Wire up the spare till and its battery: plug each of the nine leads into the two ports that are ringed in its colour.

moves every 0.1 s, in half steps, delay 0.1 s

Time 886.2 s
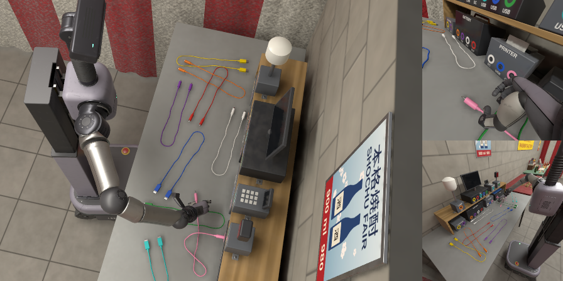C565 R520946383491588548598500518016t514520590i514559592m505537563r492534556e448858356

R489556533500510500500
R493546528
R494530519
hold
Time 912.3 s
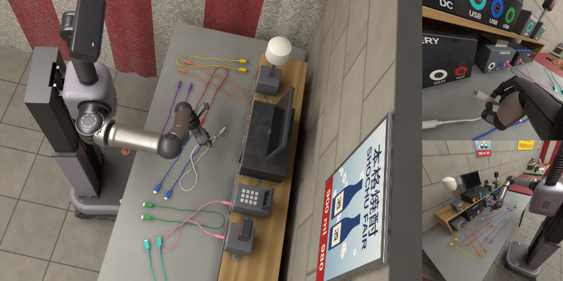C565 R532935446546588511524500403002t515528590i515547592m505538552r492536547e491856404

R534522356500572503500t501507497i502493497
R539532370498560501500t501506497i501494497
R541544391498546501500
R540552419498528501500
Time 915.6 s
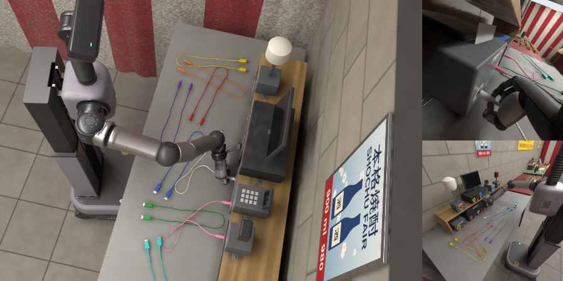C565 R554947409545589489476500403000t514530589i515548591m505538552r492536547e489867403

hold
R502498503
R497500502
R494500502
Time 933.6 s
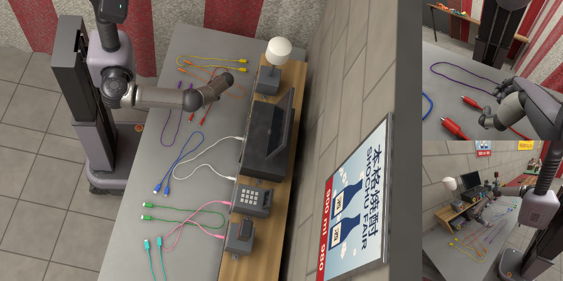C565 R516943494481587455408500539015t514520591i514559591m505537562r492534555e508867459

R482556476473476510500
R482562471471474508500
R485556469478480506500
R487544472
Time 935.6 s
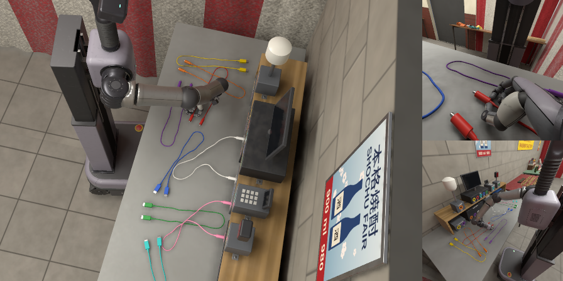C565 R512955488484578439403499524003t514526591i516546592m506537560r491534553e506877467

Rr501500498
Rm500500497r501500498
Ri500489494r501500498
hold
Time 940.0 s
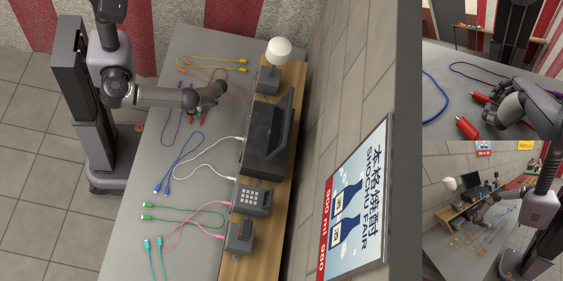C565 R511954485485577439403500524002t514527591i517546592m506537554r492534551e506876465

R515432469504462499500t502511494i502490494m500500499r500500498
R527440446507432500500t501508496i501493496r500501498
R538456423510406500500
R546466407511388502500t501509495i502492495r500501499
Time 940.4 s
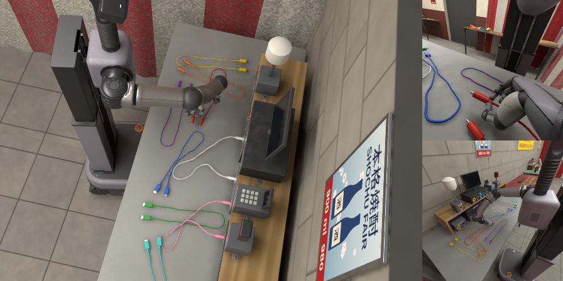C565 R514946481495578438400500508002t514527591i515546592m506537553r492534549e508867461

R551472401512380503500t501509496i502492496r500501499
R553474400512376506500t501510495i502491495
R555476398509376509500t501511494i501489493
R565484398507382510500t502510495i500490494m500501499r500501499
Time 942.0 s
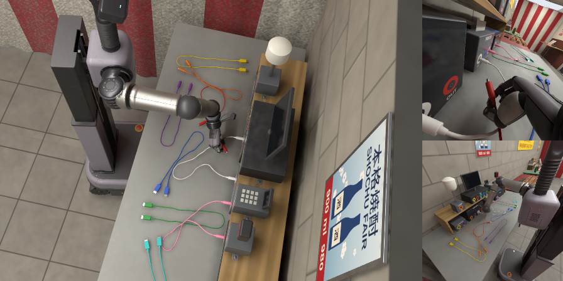C565 R547946444547587483467500406000t515533590i516541591m506538552r492537547e506850442

Rt502511494i502490493m500500501
Rt500501501i499502501m500499503r500499503
Rt499482506i497521506m500499505r500499505
Rt498473506i496532506m500499506r500498506
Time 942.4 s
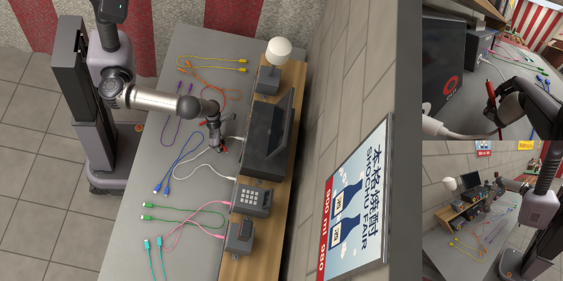C565 R547946444547587483466500406000t514533590i516542591m506538554r492536548e506850442

Rt498474505i497529504r500499505
Rt499484501m499500505r500499504
Rm499500504r500499503
hold
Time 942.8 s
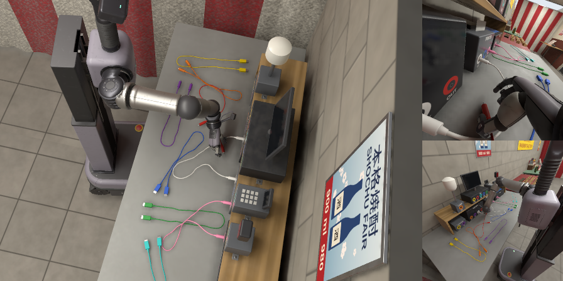C565 R547946444547587483466500406036t513506596i513573597m505537560r492534554e506850442

R497494502
R490478503
R481462504
R476448505
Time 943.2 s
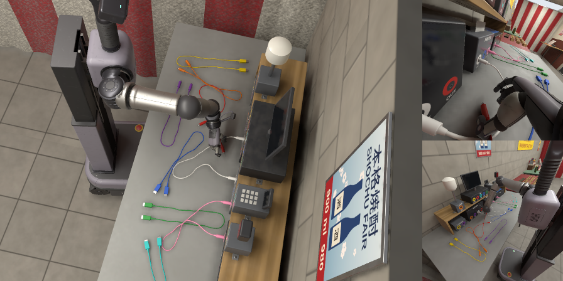C565 R547945444547586483466500406038t513505596i513574597m505537562r492534555e506849442

R473440507
R469432508
R466426508
R466424508
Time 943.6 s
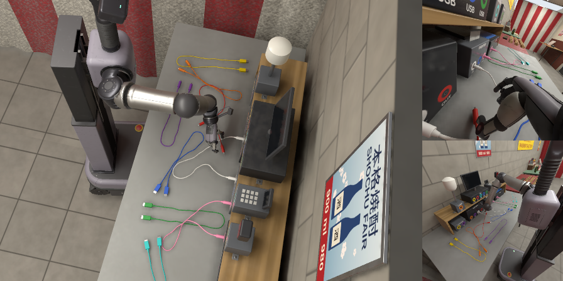C565 R542934445547586484467500406038t513505596i513574597m505537562r492534555e503839438

R470432507
R479452505
hold
hold
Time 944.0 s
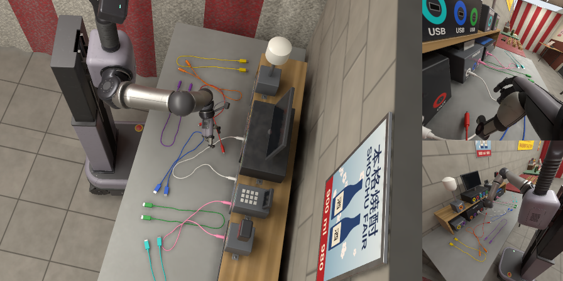C565 R538926446548586484467500406038t513505596i513574597m505537562r492534555e501833436

hold
hold
R504502499501476512500t500504496i500494495
R512506499500448524500t501512494i501488495
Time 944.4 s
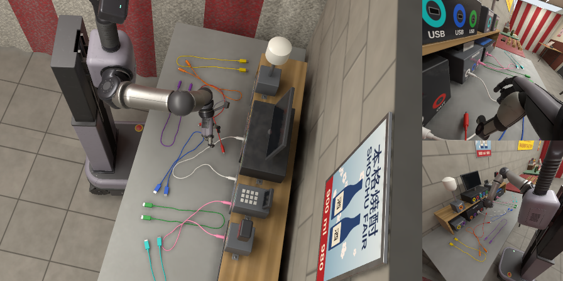C565 R538926446547587484467500406038t513505596i513574596m505537562r492534555e500833436

R519510499499416540500i501489496
R526514501496392552500t501510497i501491498
R528518502488376558500t501504499
R531520505481368559500t500502500i500497500
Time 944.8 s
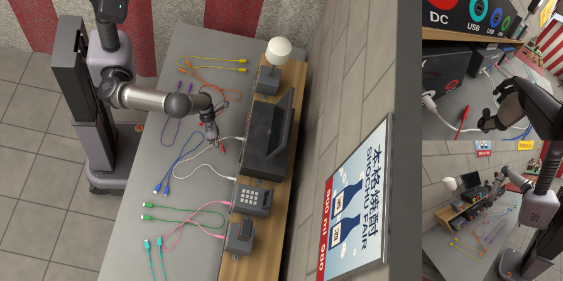C565 R541928446527596503518498402019t514517590i514560591m505537562r492534555e497829432

R528522507470366557500
R524524510461366551500t500501500
R520526510451366541500t500499500i500499500
R513528511445364533500t500504499i501494498m500500499r500500499e515498541
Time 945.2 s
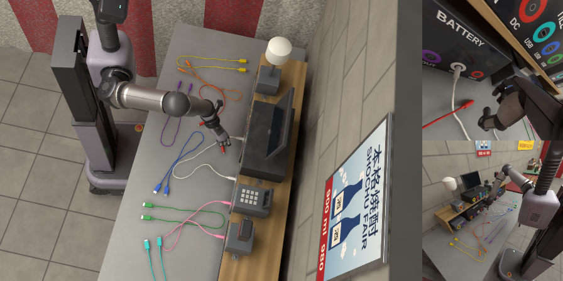C565 R545932447498600494579498439017t514518590i514559592m505537562r492534555e497827434

R507532510439366522500t500501499i500498499m501500500r500501500e517508537
R503534510438370513500t501507499i501494498m500500498r500500499e518516531
R501536509446388504500t500500501i499503501m500500501r500500501
R501536509458412501500
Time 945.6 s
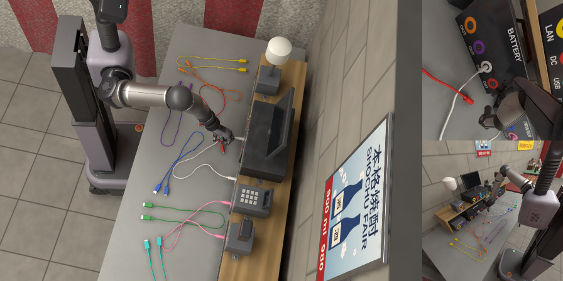C565 R546937447501594465600498498011t514522590i515555590m505537561r492534555e499828438

R500526507474444499500i499504501
Rt500499500
hold
hold
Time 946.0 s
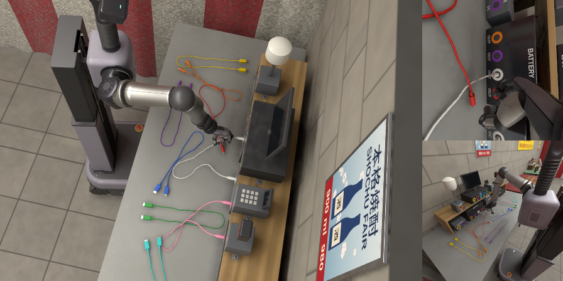C565 R547941447514588454596500529015t514520591i514559591m505537563r492534556e501831440

hold
hold
R502516496520498507500
R506534491538496515500
R507552485550494518500
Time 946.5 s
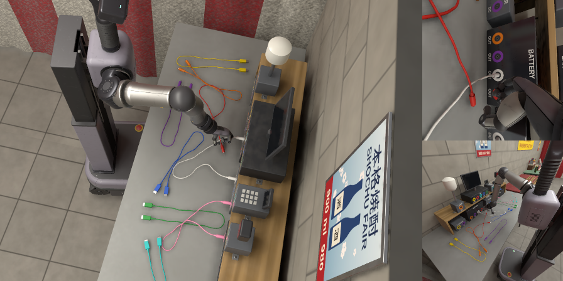C565 R547941448514588455595500530015t514520591i514559591m505537563r492534556e501832439

R505560484549492516500
R501554492534494512500
R497542502t501504500i501496500
R496526508t501505500i501495500
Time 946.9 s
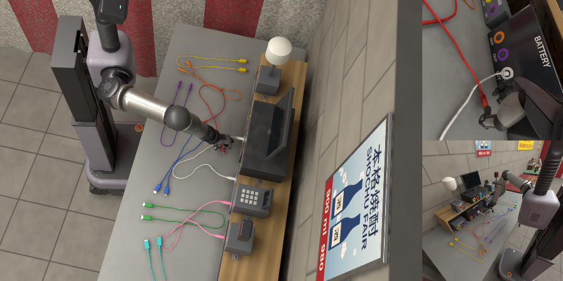C565 R548950446507598479594500533015t514520591i514559591m505537563r492534556e497841424

R496514508503500500500
R498504504i500495500
Ri500495500
Rt500501500i500495500
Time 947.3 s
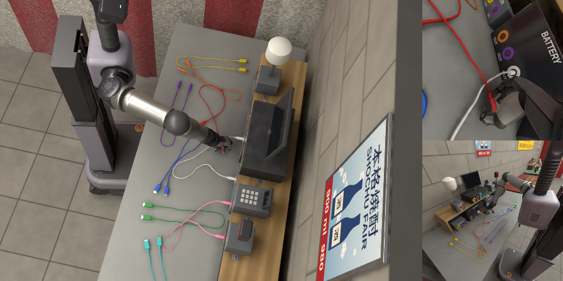C565 R547954447506598482594500534008t515525591i515554591m505537563r492534556e497844423

Rt500502500i501495500
Rt500503500i501495500
Rt500499500i500499500
Rt500502498i500497498m500500499r500500499
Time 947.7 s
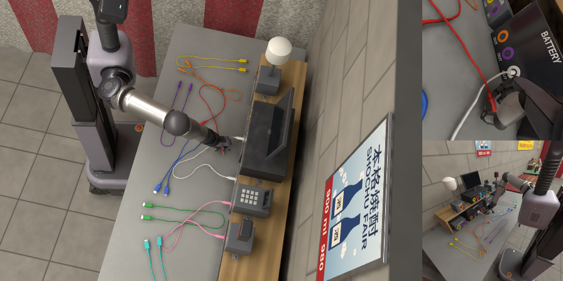C565 R547954447506598483594500533004t515526591i515549592m505537563r492534556e497844423

Rt500507496i501494495m500500497r500500497
Rt501510495i502492495
Rm500500497
Rt501509497i501492497m500500497r500500498
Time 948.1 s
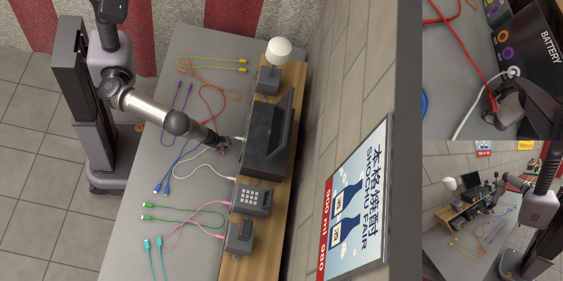C565 R547954447506598483594500533002t514527590i516548590m505537560r492534553e497844423

Rr500500498
Ri501491496m500500497r500500498
Rr500500498
hold
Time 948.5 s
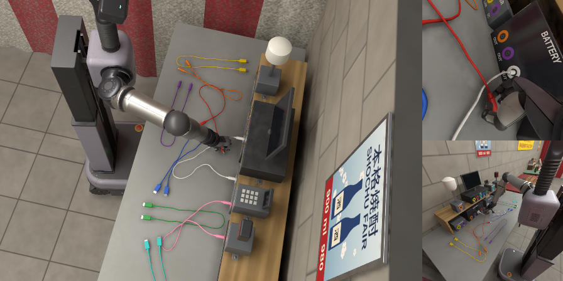C565 R547954447506598483594500533002t514528590i515547591m505537557r492534551e497844423

Rm500500498r500500498
hold
R498494501t502510495i501490494m500500498r500501498
R498476501t502511494i501489493m500501498
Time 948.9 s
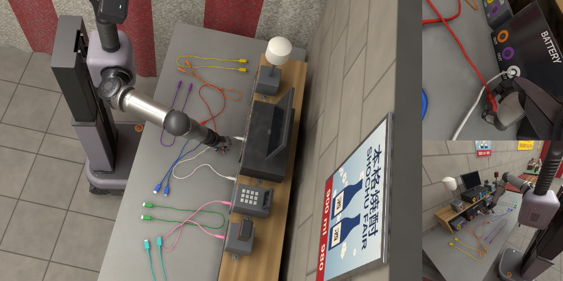C565 R547954447506598483594500533002t514528590i517547591m505537555r492534549e497844423

R498456501500498500500t503513494i502488493
R498438501496484498500r500501499
R496432501491466494500
R493442500485440489500
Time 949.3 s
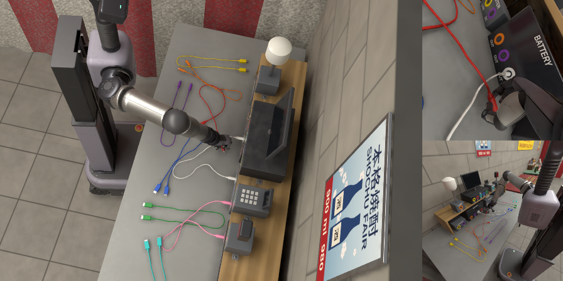C565 R547949447506598482594500535002t515528590i515547591m505538553r492535548e496840423

R490456497481416484500
R488468497479398481500
R490476497480390475500
R498494494481394474500
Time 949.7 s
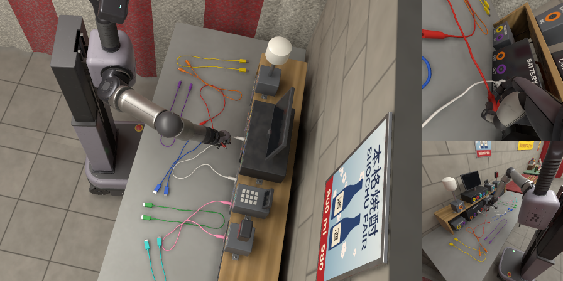C565 R547941447521596479573499568002t515528590i515547591m505538553r492536547e489836415

R512514489484406475500e427624410
R526534478489436481500e453622443
R532544476
R524536482496486495500
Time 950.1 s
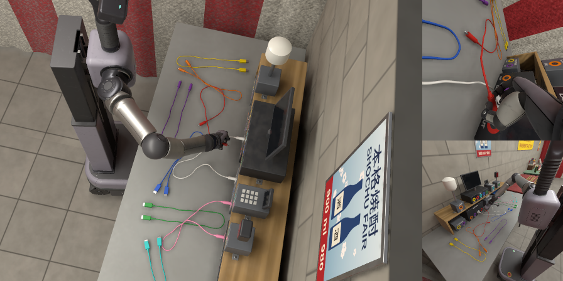C565 R548942447542590488530500596002t515528590i515547591m505538553r492536547e478851402

R515520494
hold
hold
hold
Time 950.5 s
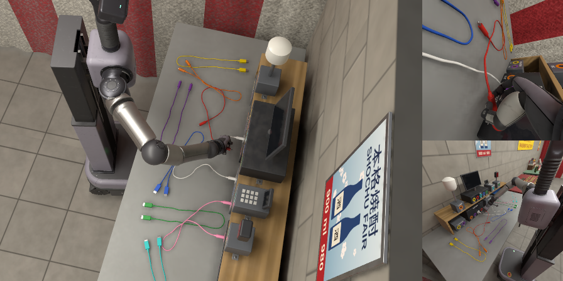C565 R552946444544589489524501597002t516528590i515547591m505538553r492536547e478859401

hold
R519498499500494500500
R536498496501486502500
R550498493501484502500
R550498493503486500500
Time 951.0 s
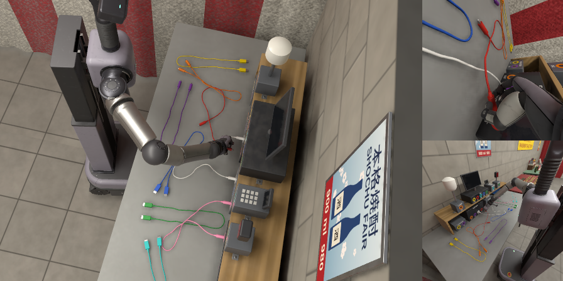C565 R554946444544589490521501598002t516528590i515547591m505538553r492536547e479861402

R539498496
R529498496
R516498498500498500500
hold
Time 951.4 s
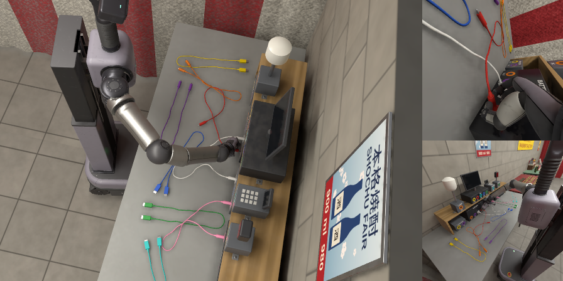C565 R561946443544589494515499599002t516528590i515547592m505538553r492536547e482865404

hold
hold
Rt501512495i503487492
hold
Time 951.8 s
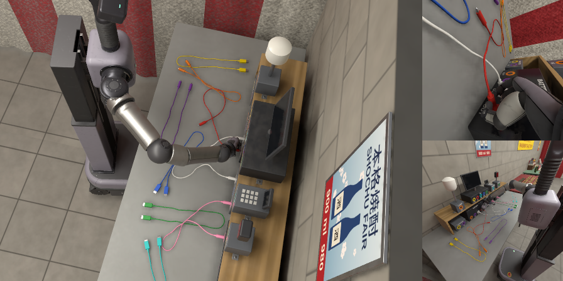C565 R562946443544590494515499599002t516529590i515547591m505538553r492536547e482865405

R503498498t501515493i504484490
R509498496t502523486i505478482m500500501
R514498492t503526482i506476478
R517498490
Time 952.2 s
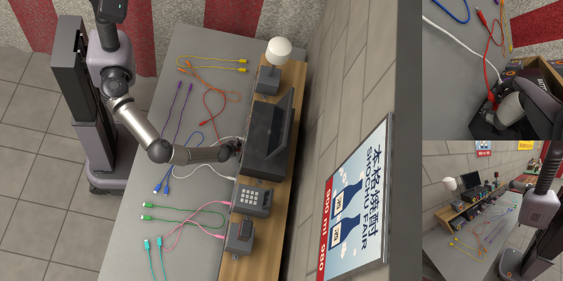C565 R562946442544590494514499599001t516529590i516547591m505538553r492536547e482865405

R520498490t503522483i505480483m501500500
Rt503522483r500501500
Rt503523482i505479482
Rt504525480i506478479
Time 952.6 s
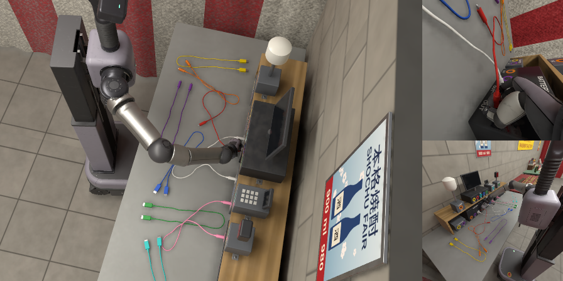C565 R563947441544590494514500599000t516534589i517541590m506538553r492536547e483866406

Rm499500500
Rt504526478i506478477
Ri506477477
Rt504525478
Rt502516490i503486489m500499502r500500501
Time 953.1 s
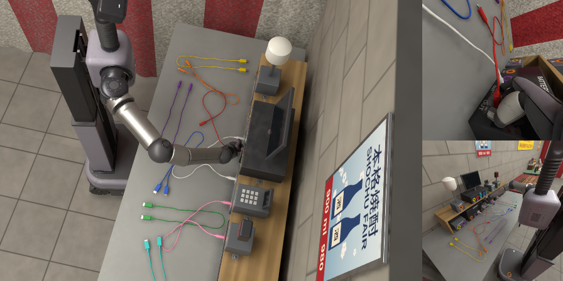C565 R563947441545589494514500599000t516535590i516541591m505538553r491536547e483866406

Rt499494504i499509503m500499503r500499502
Rt497474507i496531506m500499508r500498507
Rt497471505i496533505m500499506r500498505
Ri497529502m500500506r500499506
